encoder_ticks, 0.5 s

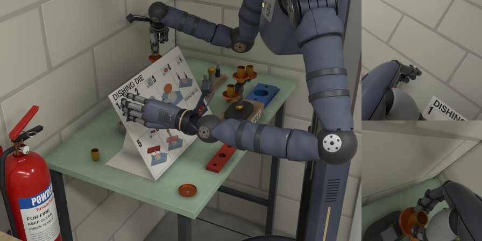R joints 8 17 13 99 -21 -100 69, 442 -491 174, 1 0 -100, 1 -100 0, 20, tips 14 28 124, 24 63 125, 6 63 125, -10 41 57, -21 41 52. L joints -9 41 -23 113 19 7 82, 476 133 303, 36 -91 -18, -90 -29 -32, 96, tips 15 12 123, 21 -106 124, 4 -106 125, -13 -107 122, -28 -104 102. Torso joints 944. Base. Camera 447 1399 989, -4 -86 -51, -100 6 -2
2143,2247,2198,3177,1810,908,2834,20,14,28,124,24,63,125,6,63,125,-10,41,57,-21,41,52,1943,2520,1791,3338,2265,2127,2986,96,15,12,123,21,-106,124,4,-106,125,-13,-107,122,-28,-104,102,944,0,0,2048

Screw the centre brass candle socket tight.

2219,2206,2210,3099,1714,822,2956,27,15,24,124,24,68,125,6,68,125,-10,40,58,-21,41,53,1944,2520,1790,3337,2266,2128,2986,96,15,12,123,21,-106,124,4,-106,125,-13,-107,122,-28,-104,102,944,0,0,2048
